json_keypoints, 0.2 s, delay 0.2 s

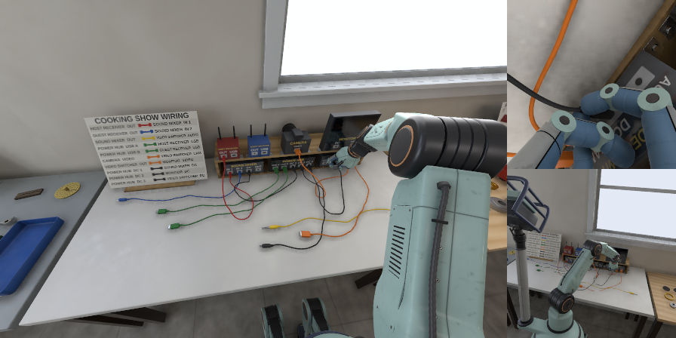R 584 -275 27, 39 0 -92, 92 0 39, 17, tips 0 28 99, 9 -7 128, -8 -7 128. Base. Head -8 45. Camera 59 199 596, 70 -10 -71, -14 -99 0
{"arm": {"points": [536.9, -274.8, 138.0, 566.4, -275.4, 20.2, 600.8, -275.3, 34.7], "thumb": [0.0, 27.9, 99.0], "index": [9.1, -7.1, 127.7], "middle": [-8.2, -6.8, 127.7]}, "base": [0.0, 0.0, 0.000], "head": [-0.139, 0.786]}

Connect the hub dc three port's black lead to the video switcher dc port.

{"arm": {"points": [531.9, -274.6, 136.9, 570.0, -275.2, 22.6, 588.7, -275.1, 30.7], "thumb": [0.0, 27.8, 100.0], "index": [1.7, 0.8, 127.6], "middle": [-4.3, -2.3, 127.9]}, "base": [0.2, 0.0, 0.000], "head": [-0.139, 0.788]}
